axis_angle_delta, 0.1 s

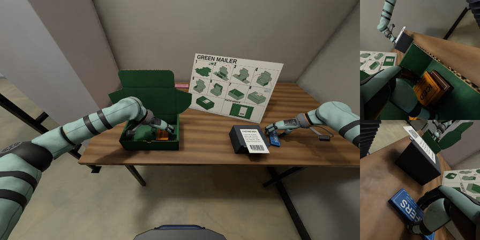R 546 -461 793, 7 -2 -100, 32 95 0, 33, tips 12 14 104, 18 59 105, 3 60 105. L 542 82 811, 16 0 -99, 1 100 0, 69, tips 13 2 104, 17 -80 105, 3 -80 105. Base. Head 0 34. Camera 201 -1 1278, 68 0 -74, 0 -100 0

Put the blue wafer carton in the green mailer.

right position: 0.0 0.0 1.2; gripper: 1.8; thumb: 0.2 1.8 -0.4; index: -0.1 -1.3 -0.3; middle: 0.0 -0.6 -0.1
left position: 0.0 0.0 2.6; gripper: 6.9; thumb: 0.0 -0.1 0.0; index: 0.0 0.0 0.0; middle: 0.0 0.0 0.0
base: 0.0 0.0 0.0
